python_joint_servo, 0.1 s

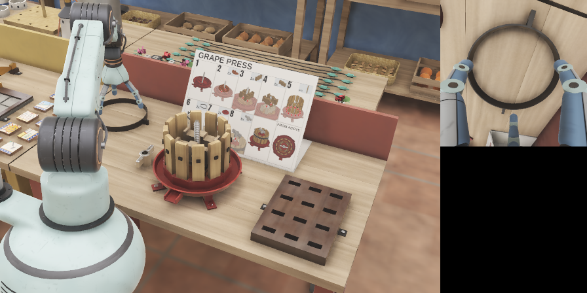R joints -29 58 60 -4 56 46, 554 323 59, 0 0 -100, 97 -26 0, 142, tips 0 -82 146, 71 41 147, -71 41 146. Torso joints 291. Base. Camera -660 -647 946, 74 35 -58, 44 -90 2
arm.servo_j([-0.514, 1.004, 1.055, -0.073, 0.984, 0.810])
arm.gripper.move(0.142)
arm.move_thumb(0.000, -0.082, 0.146)
arm.move_index(0.071, 0.041, 0.147)
arm.move_middle(-0.071, 0.041, 0.146)
torso.move(0.291)
base.move(0.000, 0.000, 0.000)

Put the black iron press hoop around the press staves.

arm.servo_j([-0.513, 1.024, 1.053, -0.072, 0.959, 0.809])
arm.move_index(0.070, 0.041, 0.147)
